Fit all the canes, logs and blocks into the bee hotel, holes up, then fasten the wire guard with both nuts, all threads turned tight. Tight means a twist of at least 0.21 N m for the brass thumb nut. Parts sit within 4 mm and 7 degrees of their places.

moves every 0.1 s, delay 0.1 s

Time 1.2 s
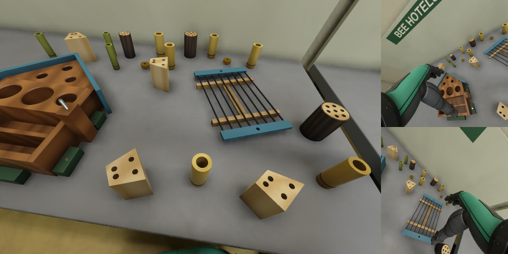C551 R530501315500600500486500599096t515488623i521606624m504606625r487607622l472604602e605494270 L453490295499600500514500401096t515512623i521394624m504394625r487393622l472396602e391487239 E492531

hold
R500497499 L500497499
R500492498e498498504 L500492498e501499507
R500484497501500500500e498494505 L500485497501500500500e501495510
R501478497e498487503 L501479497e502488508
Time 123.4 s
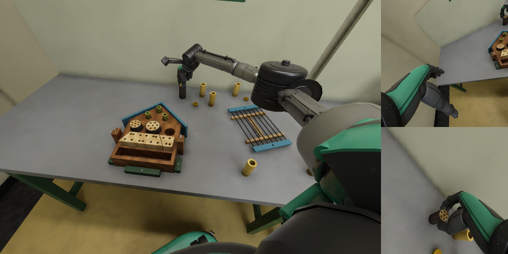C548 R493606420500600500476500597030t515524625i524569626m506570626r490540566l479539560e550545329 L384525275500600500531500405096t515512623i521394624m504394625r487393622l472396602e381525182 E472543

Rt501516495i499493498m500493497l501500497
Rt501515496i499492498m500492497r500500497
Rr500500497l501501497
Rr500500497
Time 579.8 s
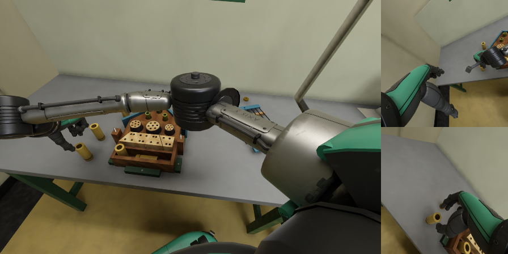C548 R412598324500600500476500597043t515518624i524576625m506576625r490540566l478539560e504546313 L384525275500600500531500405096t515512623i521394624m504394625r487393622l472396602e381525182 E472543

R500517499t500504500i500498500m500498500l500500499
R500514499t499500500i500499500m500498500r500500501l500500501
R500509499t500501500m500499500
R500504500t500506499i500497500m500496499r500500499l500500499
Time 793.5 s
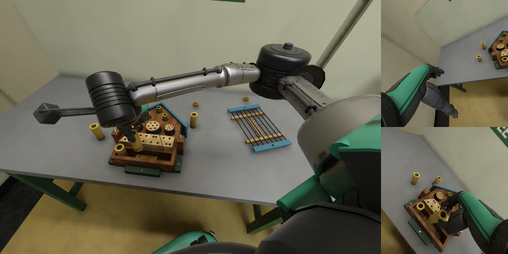C548 R462583321500600500476500597023t515529624i524567625m506566625r490543556l478542550e547537330 L384525275500600500531500405096t515512623i521394624m504394625r487393622l472396602e381525182 E472543

R501508501499500500500t501508498i499495499
R501511500t500507498m500497499
R499512501i500496499l500500501
R497511500t500506499m500498500r500500501
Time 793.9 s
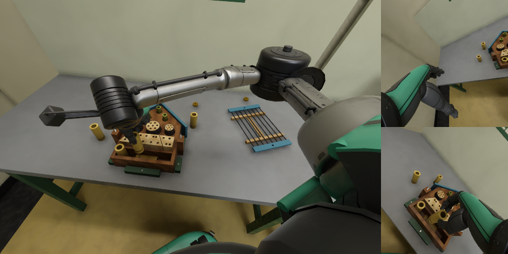C548 R462586321500600499476501597023t515528624i523567626m507566625r490543556l478542550e548538330 L384525275500600500531500405096t515512623i521394624m504394625r487393622l472396602e381525182 E472543

R497508500
R498504500t501507499i499496499
R499501500
Rt501505499i499497499r500500501l501499501
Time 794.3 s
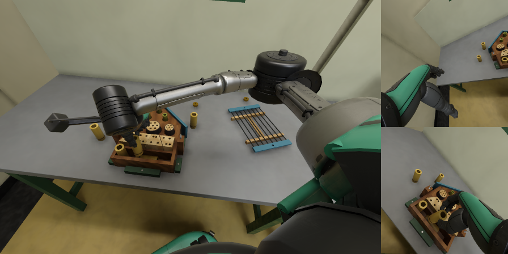C548 R462589321500600499476501597024t515528624i524567626m506567626r490543557l478542551e547540330 L384525275500600500531500405096t515512623i521394624m504394625r487393622l472396602e381525182 E472543

R500500500t501504499m500498499r500499501l501499502
Rt501503499i499497499m500499499r500499502l501499502
Rr500499502l501499502
Rt500506499
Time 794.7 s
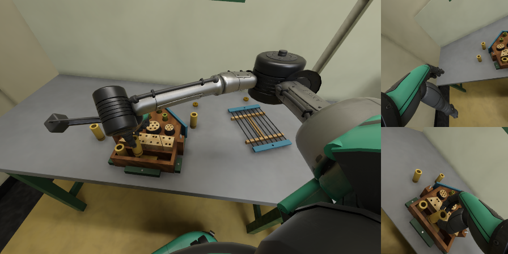C548 R461589321500600499476501597024t515527624i524567625m506566625r490542558l478541553e547540330 L384525275500600500531500405096t515512623i521394624m504394625r487393622l472396602e381525182 E472543

Rt501510498i500496499m500497499
R500500499501500499500t501512497i500494499m500496499r500501498l500501499
R500502499502500498500t501511497l500501498
R500505499t501509498r500501497
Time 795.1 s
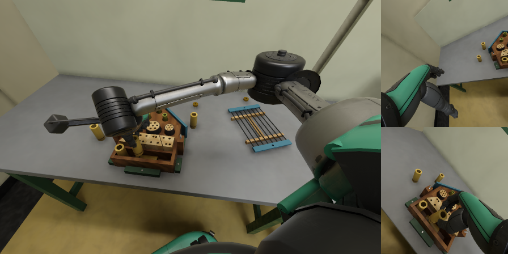C548 R461590321501600500476500597023t515529624i524567626m507567625r490542559l479541553e547540330 L384525275500600500531500405096t515512623i521394624m504394625r487393622l472396602e381525182 E472543

R500507500t501508498l500501498
R500508500t501507498i499495498
R500507500t500506499i499496499m500497500
Rt500506499m500498500l500500501
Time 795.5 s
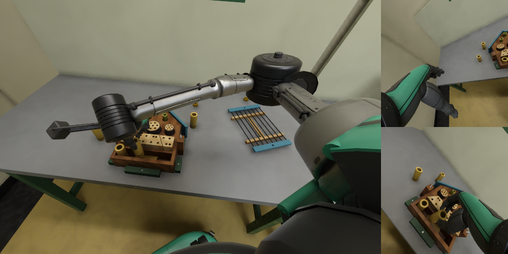C548 R461592321502600501476500597023t515528624i524567625m507566625r490543557l478542551e546541330 L384525275500600500531500405096t515512623i521394624m504394625r487393622l472396602e381525182 E472543

R500501500t501507498m500498499r500500501
Rt501506498
Rt501505499i499497499l501499501
Rt501506499i499496499r500499501
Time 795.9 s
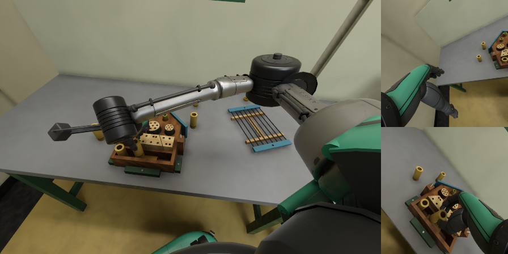C548 R461593321502600501476500597024t515528624i524567626m507567625r490542558l478542552e546542329 L384525275500600500531500405096t515512623i521394624m504394625r487393622l472396602e381525182 E472543

Rt501509498i499495499m500497499
R500501500t501510498m500496499r499500499l500500499e500497501
R501505500l500501499
R501510500
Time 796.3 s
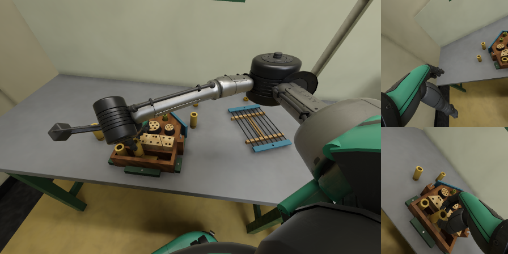C548 R461593321502600501476500597023t516528624i524567626m507566625r490542558l478541552e546541330 L384525275500600500531500405096t515512623i521394624m504394625r487393622l472396602e381525182 E472543

R501515500t500508498m500497499r500501499l500501499
R500517500t500506498
R500513499i499496499m500498500
Rt501505499r500500501l501499501
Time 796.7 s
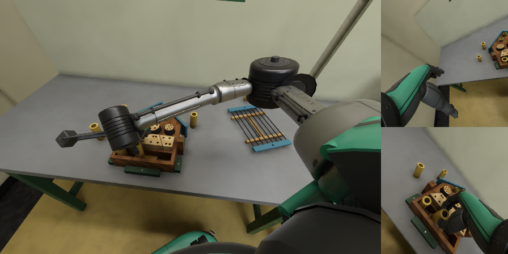C548 R461599321502600501476500597023t515528624i524567626m507566625r490543557l478542551e546543329 L384525275500600500531500405096t515512623i521394624m504394625r487393622l472396602e381525182 E472543

Rt501508498
Rt502509498i500495499m500496499
Rr500500499l500500499
hold
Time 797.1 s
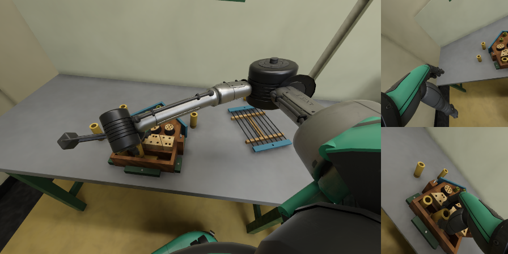C548 R461599321501600501476500597023t515528624i524567625m507566626r490543558l479541552e546544329 L384525275500600500531500405096t515512623i521394624m504394625r487393622l472396602e381525182 E472543

R500500500
R500495500
R500489500
R500481500
R500476500t501507499i499496499m499497499e501487502
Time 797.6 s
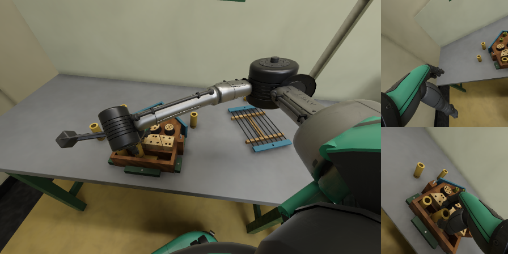C548 R462598321502600501476500597023t516528624i524567626m507566626r490542556l478541551e546543329 L384525275500600500531500405096t515512623i521394624m504394625r487393622l472396602e381525182 E472543

R500480500
R500488500
R500494500t500506499m500498499r500500501l500500501
Rt500505499i499497499
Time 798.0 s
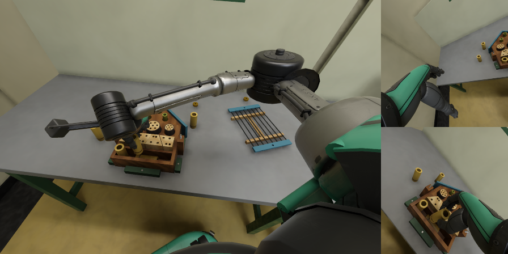C548 R461591321502600501476500597023t516528624i524567626m506566626r490542556l478541551e546539330 L384525275500600500531500405096t515512623i521394624m504394625r487393622l472396602e381525182 E472543

Rm501499499r500500502l501500502
R500499499t500504499r500499502l501499502
Rt500505499r500499502
Rt501506498i500496499
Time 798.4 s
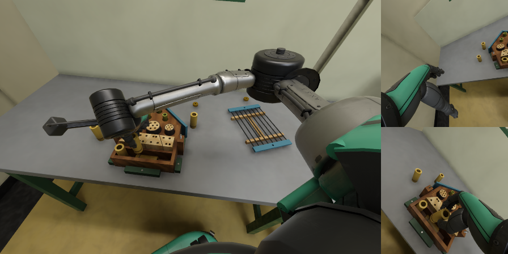C548 R461590321502600501476500597024t515528624i523567625m506567625r490542559l478541553e546539330 L384525275500600500531500405096t515512623i521394624m504394625r487393622l472396602e381525182 E472543

Rt501508498m500497499r500500499
Rr500501498l500501499
R501499500t501510498i499494499m499496499l500501498
R501492500r500501498
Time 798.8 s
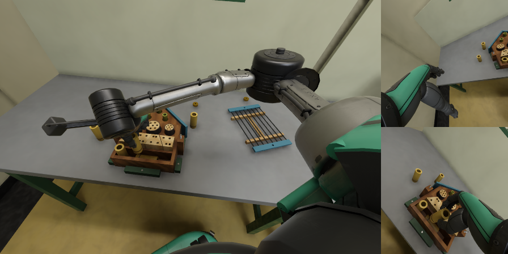C548 R461590321502600501476500597024t515528624i524567625m507567625r490542559l478540553e546539330 L384525275500600500531500405096t515512623i521394624m504394625r487393622l472396602e381525182 E472543

R498482500m500495499
R486470501499500500500m500496499l500501499
R470464502t501508498i499495499m500497499r499501499
R452473503499500501500t501506498i499496499m500498499e457486495
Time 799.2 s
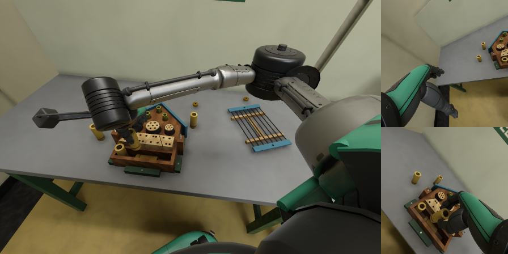C548 R459583321502600500476500597023t515529624i524567626m506566625r490543557l478541552e544537330 L384525275500600500531500405096t515512623i521394624m504394625r487393622l472396602e381525182 E472543

R438486504499500501500t501505499r500500501l501499501e447490490
R432496505499500501500t500504499i500497499m500499499r500499502e443495484
R431501505499500501500t500506499i500496499m500498500l501499502e442499478
R434511505499500502500t500507498e446503474
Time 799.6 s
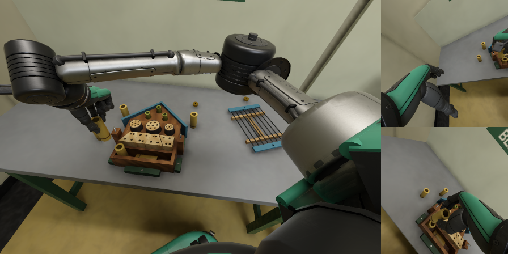C548 R437576323501600498476502597024t515528624i524567626m506566625r490543557l478541552e524532326 L384525275500600500531500405096t515512623i521394624m504394625r487393622l472396602e381525182 E472543

R441523504499500502500t501509498i499495499m500497499r500500499l500500499e452509472
R463542503t501508498e470518480
R484556502e487525489
R498557502t501507499e499526496
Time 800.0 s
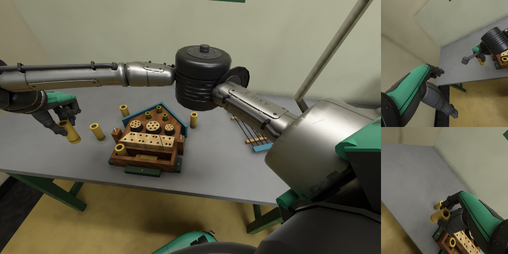C547 R414584324501600496476504597023t515528624i524567626m506566625r490542557l478541552e505536316 L384525275500600500531500405096t515512623i521394624m504394625r487393622l472396602e381525182 E472543

R501546501
R501531500500500501500
R501518500
R500508500t501506498i499496499m500498499
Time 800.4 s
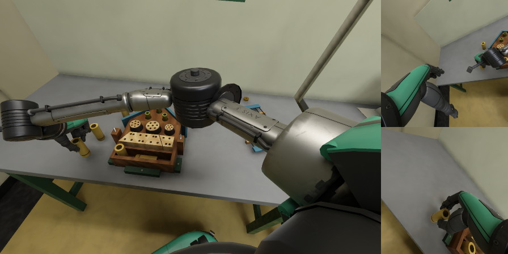C548 R413603324500600496476503597023t515528624i524567626m506566625r490542557l478541552e504544314 L384525275500600500531500405096t515512623i521394624m504394625r487393622l472396602e381525182 E472543

R501504500t501505499i499497499m500499500r500500501l501500501
R500502500l501500502
Rt501506499i500496499m500498500r500500502
Rt501507498m500497499r500500501
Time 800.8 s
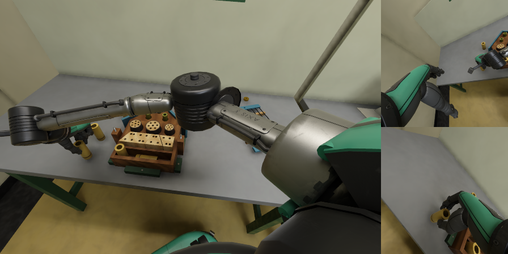C548 R413606325499600496476503597024t515528624i523567625m506567625r490542558l479541553e504546314 L384525275500600500531500405096t515512623i521394624m504394625r487393622l472396602e381525182 E472543

Rr500500499l500500499
Rt500506498m500498499l500500499
Rt500507498
R501500500t500509498i499495499m500497499
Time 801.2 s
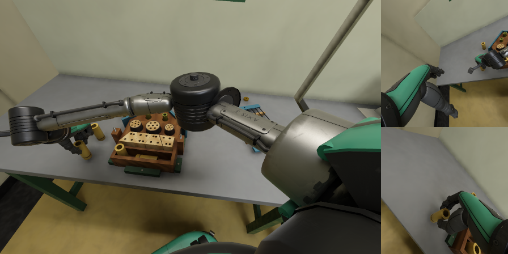C548 R413606325499600496476503597023t516528624i524567625m506566625r490542558l478541553e504546313 L384525275500600500531500405096t515512623i521394624m504394625r487393622l472396602e381525182 E472543

R500502500502500499500t501510498i499494499m500496499r500501499l500501499
R500505499503500498500t501511497i499493498m500495498
R500506498r500501498e497508495
R500505499501500499500t501509498i499494499m500496499l500500499e499511496
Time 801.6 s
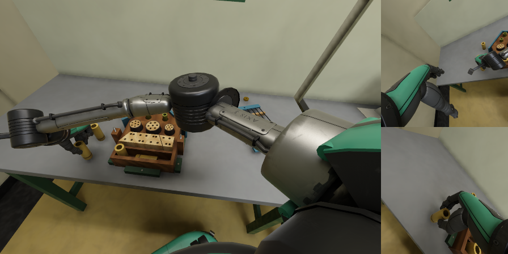C548 R413607324501600499476502597023t515529624i524567626m506566625r490543557l478542552e503546313 L384525275500600500531500405096t515512623i521394624m504394625r487393622l472396602e381525182 E472543

R500504500
R500502500501500500500
Rt501508498
Rt501507499i499495499m500497499
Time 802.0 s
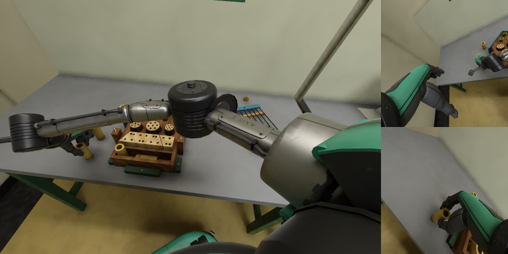C548 R413609324502600500476501597023t515529624i524567626m506566625r490543556l478542551e503549312 L384525275500600500531500405096t515512623i521394624m504394625r487393622l472396602e381525182 E472543

Rt501506499i499496499m500498499r500500501l501500501
Rt501505499r500499502
Rt501504499i499498499m500499499
Rt500501500i500499500m500499500r500500499l499500500
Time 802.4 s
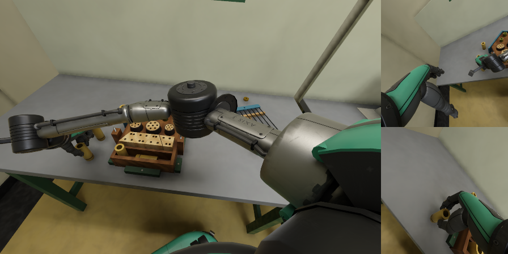C548 R413609324501600500476500597024t515528624i524567626m506566625r490543557l478542551e503549312 L384525275500600500531500405096t515512623i521394624m504394625r487393622l472396602e381525182 E472543

Rt500499500i500501500m500501500l499500499
Ri500501500m500501500
Rt500498500i500502500m500502500
Rt500498500i500503500m500503500
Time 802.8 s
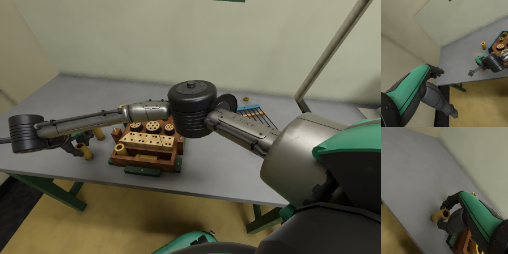C548 R413609324501600500476500597027t515526624i524568626m506567625r490543556l477542551e503549312 L384525275500600500531500405096t515512623i521394624m504394625r487393622l472396602e381525182 E472543

Rt500495500i500506500m500506500r500500501l501500501
Rt500490500i500510500m500510500r500499502
Rt500489500i500509500m500510500r500498506l501498505
Rr500499504l501497505
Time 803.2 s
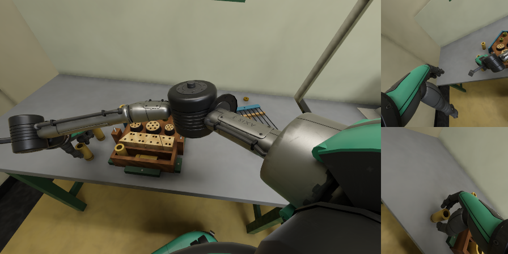C548 R413609324501600500476500597042t515519625i524576626m506576625r490542557l478541552e503549312 L384525275500600500531500405096t515512623i521394624m504394625r487393622l472396602e381525182 E472543

Rr500498504l501498505
Rr500499505l501500504
hold
Rr500500502l500500502
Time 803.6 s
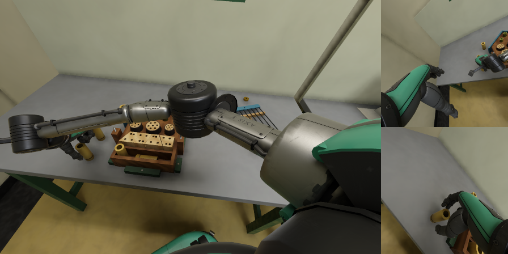C548 R413609324501600500476500597052t515513624i524580626m506580625r490540564l479539558e503549312 L384525275500600500531500405096t515512623i521394624m504394625r487393622l472396602e381525182 E472543

Rr500500501
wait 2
R500493500
R500483500
R500468500
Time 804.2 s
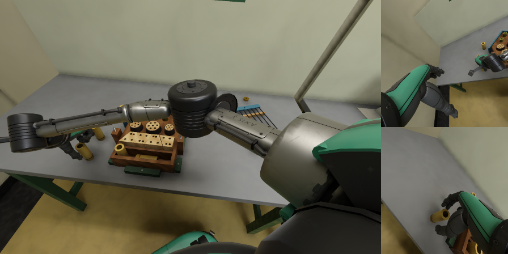C548 R413607324501600500476500597052t515513624i524580626m506580625r490540566l479539559e503549312 L384525275500600500531500405096t515512623i521394624m504394625r487393622l472396602e381525182 E472543

R500458500
R500456499
R501462500500500501500e501481505
R501473500
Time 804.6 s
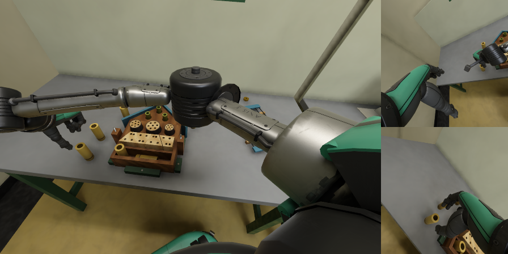C548 R413591324501600500476500597052t515513624i524580626m506580625r490540566l479539559e503543314 L384525275500600500531500405096t515512623i521394624m504394625r487393622l472396602e381525182 E472543

R501483501
R500492500499500500500
hold
hold
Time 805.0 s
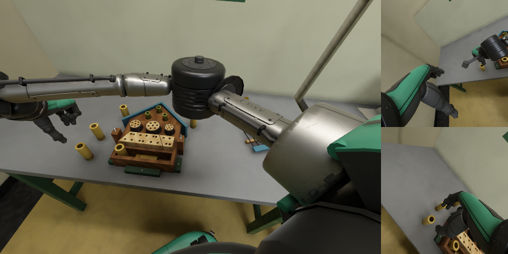C548 R413585324500600500476500597052t515513624i524580626m506580625r490540566l479539559e504539315 L384525275500600500531500405096t515512623i521394624m504394625r487393622l472396602e381525182 E472543

hold
R499506499t500501500i500499500m500499500
R499514499t501506499i500497499m500497499r500501499l500500499
R499523499t500502500m500498500r500501500l501500500
R499527500501500500500t500502500
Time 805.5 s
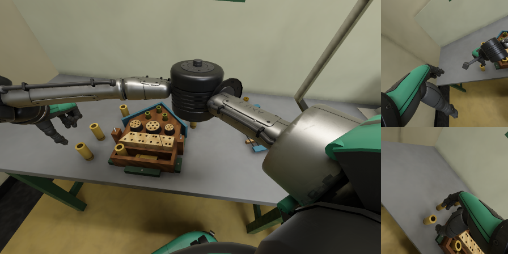C548 R413589324500600500476500597047t515516624i524578625m506579625r490540565l479539559e503540314 L384525275500600500531500405096t515512623i521394624m504394625r487393622l472396602e381525182 E472543

R500522500t500505500i500497500m500497500r500500499l500500499
R500513500t500501500i500500501m500499500r500500501l500500501
R500506500t500505499i500498500m500497499r499500500l500500499
R501504500t500498500i500501500m500499500r500500501l500500501
